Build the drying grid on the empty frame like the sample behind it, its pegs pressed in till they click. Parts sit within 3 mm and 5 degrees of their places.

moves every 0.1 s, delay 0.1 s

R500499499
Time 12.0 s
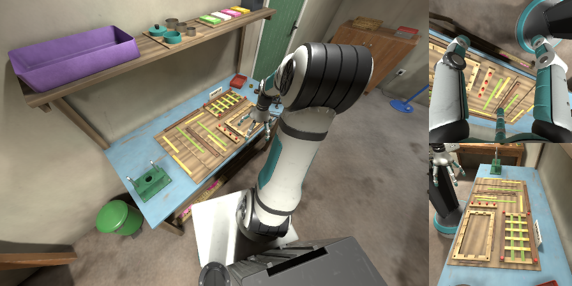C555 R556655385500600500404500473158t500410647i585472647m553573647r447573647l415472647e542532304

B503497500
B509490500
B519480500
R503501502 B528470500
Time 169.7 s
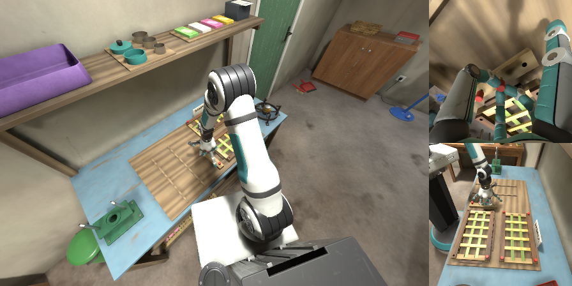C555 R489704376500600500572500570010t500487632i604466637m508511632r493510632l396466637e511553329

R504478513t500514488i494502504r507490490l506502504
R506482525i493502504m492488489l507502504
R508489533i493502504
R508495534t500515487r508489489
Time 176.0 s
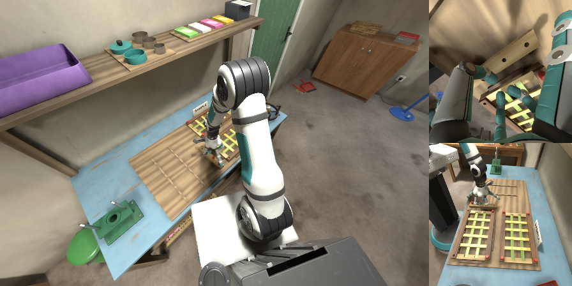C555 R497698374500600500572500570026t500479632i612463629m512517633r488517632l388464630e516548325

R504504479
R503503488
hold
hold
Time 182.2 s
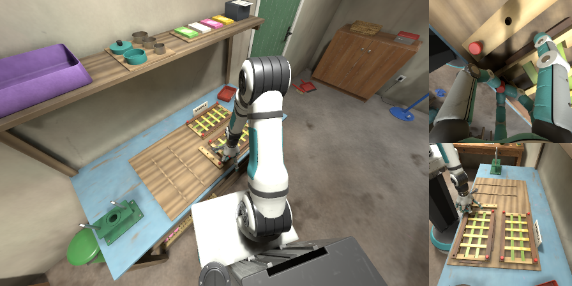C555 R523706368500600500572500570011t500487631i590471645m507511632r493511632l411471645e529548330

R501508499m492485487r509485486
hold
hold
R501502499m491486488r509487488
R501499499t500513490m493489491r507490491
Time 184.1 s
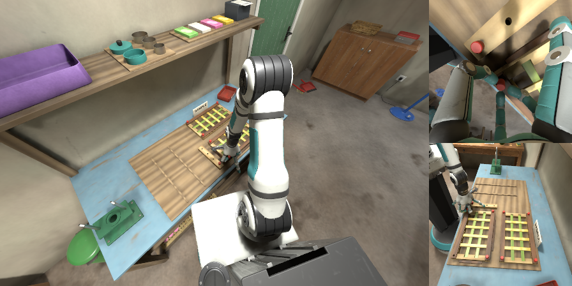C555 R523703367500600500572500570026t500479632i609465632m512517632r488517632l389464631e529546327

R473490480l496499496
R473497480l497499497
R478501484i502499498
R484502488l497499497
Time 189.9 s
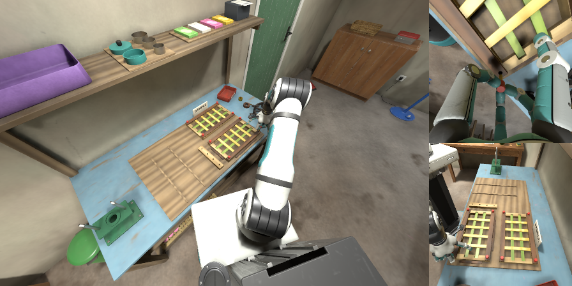C555 R580697422500600500572500570010t500487632i589471645m508511632r492510632l411471645e558571345

hold
hold
R499502499
R499504498
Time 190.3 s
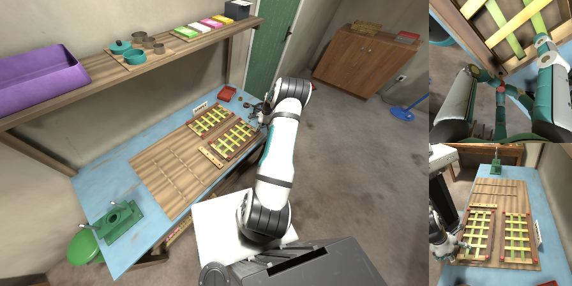C555 R579697422500600500572500570010t500487632i589471645m508511632r492510632l411471645e557571344

R499505498
R500504498
R500504499
R500504499
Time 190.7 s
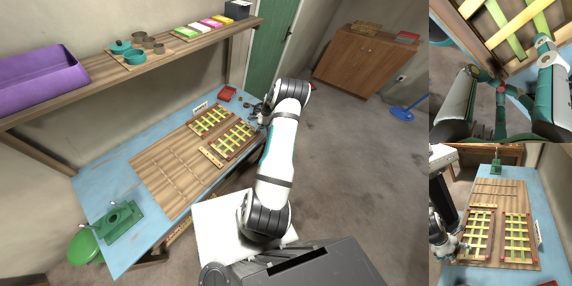C555 R579699421500600500572500570010t500487632i589471645m508511632r492510632l411471645e557572345

R499503499
hold
R499500499
R499501499
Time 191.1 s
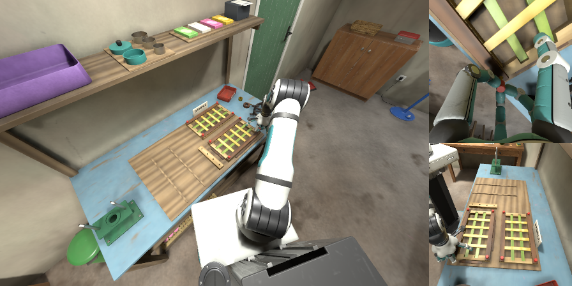C555 R579700421500600500572500570010t500487632i589471645m508511632r492510632l411471645e558573346

R499503499
R500503499
R500504498t500514488m492488489r508489489
R500506498t500516487m491486488r509488488
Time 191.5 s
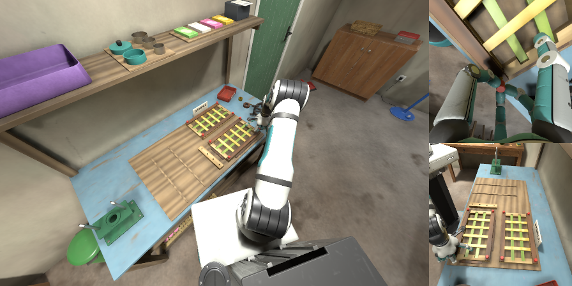C555 R579701422500600500572500570010t500487632i589471645m508511632r493510632l411471645e558573346

R500508499t500517485m490485486r510487486
R500507499
R500507498
R500509498
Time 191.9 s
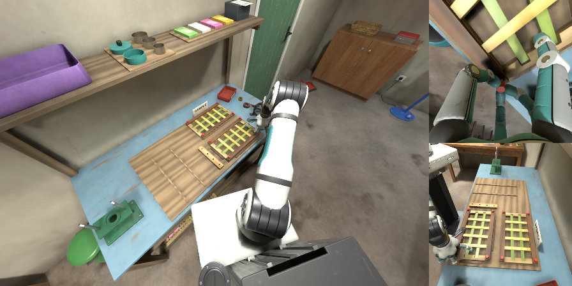C555 R579703422500600500572500570010t500487632i589471645m508511632r493511632l411471645e558574347

R500511498
R500512499
R500510498
R500511498
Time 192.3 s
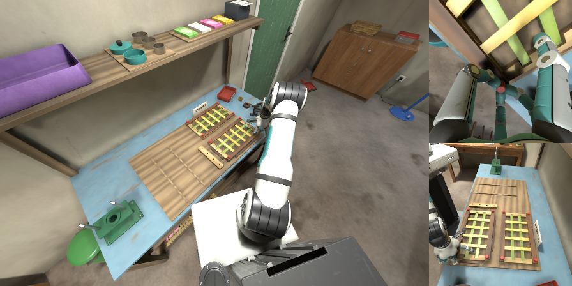C555 R579705422500600501572500570011t500487631i589471645m508511632r493511632l411471645e558576348

hold
hold
R500505497
R500499497t500514490m492489490r508489491
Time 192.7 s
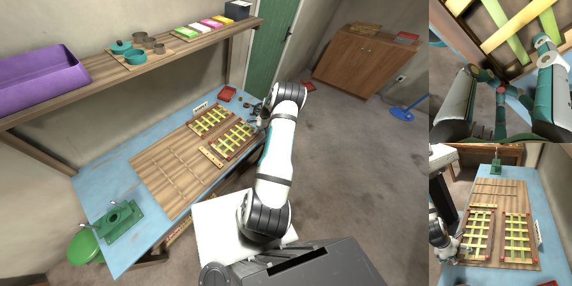C555 R579706423500600501572499570011t500487631i589471645m508511632r492511631l411471645e558577348

Rt500505497m497496497r503496497
R500499498t500499500m500499500r500500499
Rm500501500
Rt500499499m500501499r499501499
Rt500499499m500501499
Rt500497500m502502500r498502500
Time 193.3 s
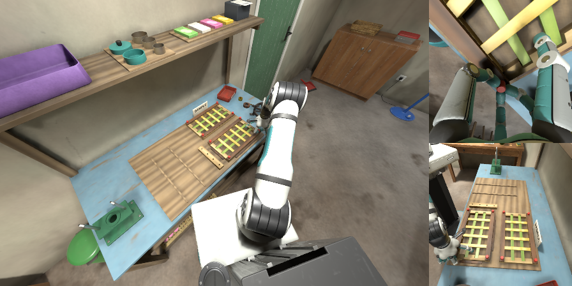C555 R579705422500600500572500570014t500485631i589471645m509513632r492512631l411471645e558576347

Rt500494500i508497496m503504500r496505500l492497496
Rt500495501i515495491m503505500r497504501l487496492
Ri516495490m502503500l486495491
R499497499t500498501i513496491m501502501r498502501l487496491
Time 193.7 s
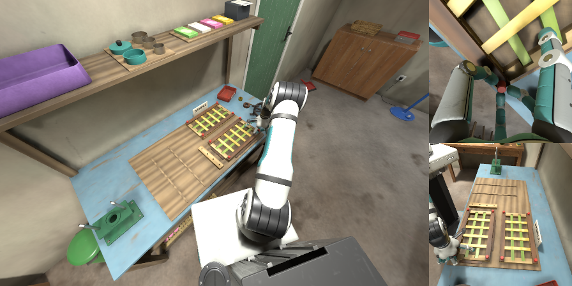C555 R579705422500600500572500570024t500480632i599468640m512517632r489516632l402468641e558576347

R499489499t500495501i510497492m503504501r497505501l489497492
R499479497t500492501m505506501r495507501l492497493
R498468489t500492500i504499496m505507500r495507500
R496462480l497499497
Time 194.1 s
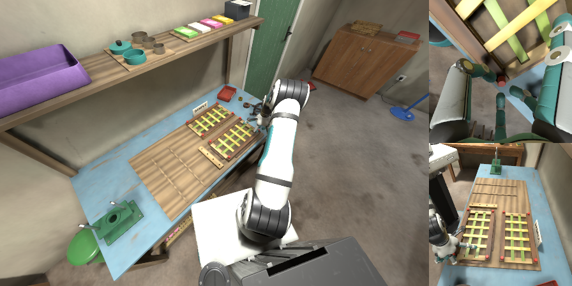C555 R578700421500600500572500570037t500473633i611464631m516521633r485521633l390464631e557573346

R494461474
R493464472
R494469475
R495474479
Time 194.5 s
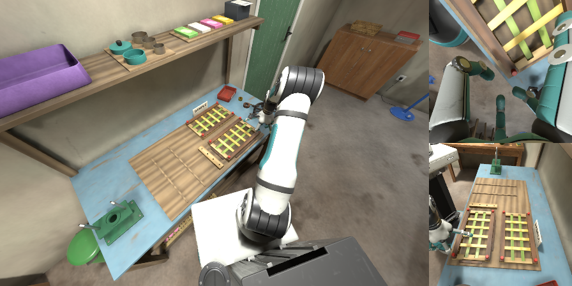C555 R576684411500600501572499570045t500470632i612464629m518525633r482525632l388464629e555558336

R496481484
R498487488
R499493494
hold
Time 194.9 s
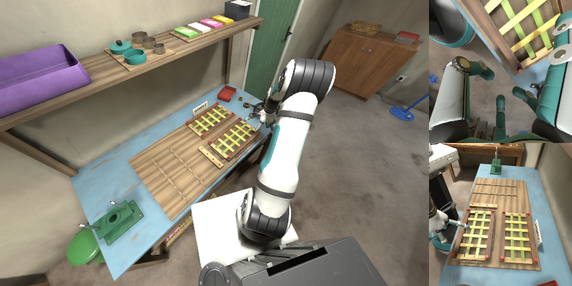C555 R575677405500600501572500570045t500470632i612464629m518525633r482525632l388464629e553550329

R500499499
hold
hold
hold
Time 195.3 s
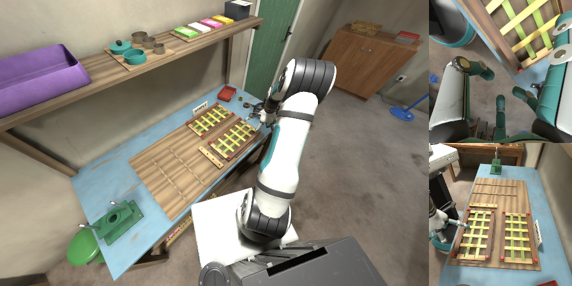C555 R575677405500600500572500570045t500470632i612464629m518525633r482525632l388464629e553549328

hold
hold
hold
hold
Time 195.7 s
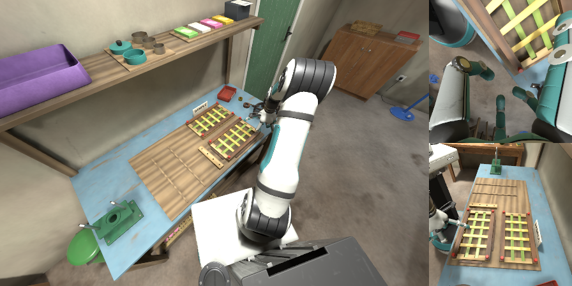C555 R575677405500600500572500570045t500470632i612464629m518525633r482525632l388464629e553549328

done
